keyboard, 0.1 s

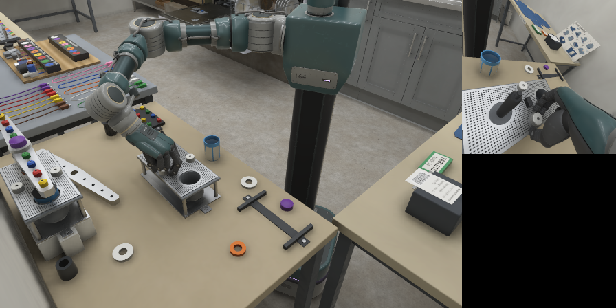R -182 569 692, 1 100 1, 98 -1 -19, 30, tips 15 24 125, 24 69 125, 6 69 125, -10 40 66, -22 39 59. Base. Camera 1458, -1 60 80, 100 1 0

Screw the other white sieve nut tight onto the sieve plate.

> e1 x10 thumb 0 2 0 index 0 -1 0 middle 0 -1 0
